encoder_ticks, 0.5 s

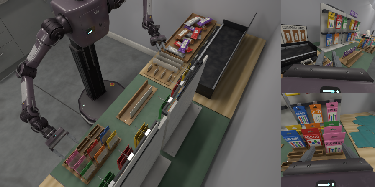R joints -15 50 24 78 -38 11 -140, 543 -553 113, 89 17 -42, 19 -98 -1, 90. L joints -18 95 -51 114 58 18 -110, 434 324 180, 86 -50 -6, -50 -87 0, 26. Torso joints 757. Base. Camera 1084 -567 1153, -41 42 -81, 72 69 0
1876,2622,2317,2938,1613,2170,453,90,1841,3125,1472,3344,2712,2248,795,26,757,0,0,2048

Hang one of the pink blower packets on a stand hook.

1931,2651,2266,2844,1612,2217,433,90,1841,3125,1472,3344,2712,2248,795,26,757,0,0,2048
